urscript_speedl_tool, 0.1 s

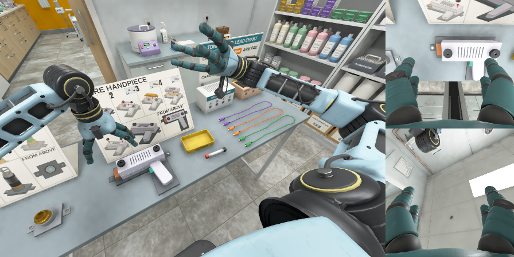R -10 106 354, -86 -41 -30, 48 -46 -75, 112, tips 19 -66 131, 19 66 131, -19 66 131, -19 -66 131. L -257 370 274, 0 100 0, 87 0 49, 112, tips 19 66 131, 19 -66 131, -19 -66 131, -19 66 131. Base. Camera 537, 0 72 70, 100 0 0

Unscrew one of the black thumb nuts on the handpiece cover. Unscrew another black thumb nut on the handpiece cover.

speedl(in_tool([0.357, -0.083, 0.128, -0.06, 1.76, 0.51]), a=5) # right
rq_move(0) # right
set_thumb([0.000, 0.000, 0.000]) # right
set_index([0.000, 0.000, 0.000]) # right
set_middle([0.000, 0.000, 0.000]) # right
set_ring([0.000, 0.000, 0.000]) # right
speedl(in_tool([0.000, 0.000, 0.000, 0.00, 0.00, 0.00]), a=5) # left
rq_move(0) # left
set_thumb([0.000, 0.000, 0.000]) # left
set_index([0.000, 0.000, 0.000]) # left
set_middle([0.000, 0.000, 0.000]) # left
set_ring([0.000, 0.000, 0.000]) # left
set_base([0.000, 0.000, 0.00])
